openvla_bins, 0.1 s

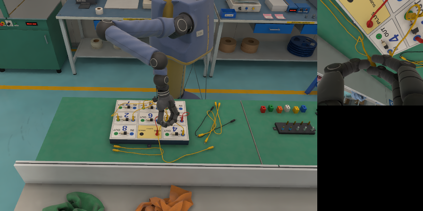R 59 106 1392, 18 90 40, 69 -41 60, 0, tips 0 -11 158, 15 12 161, -15 2 155. Base. Camera 1194, 2 -73 -68

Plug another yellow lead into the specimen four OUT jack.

131 126 131 143 159 137 0 128 128 128 128 128 128 128 128 128 128 128 128
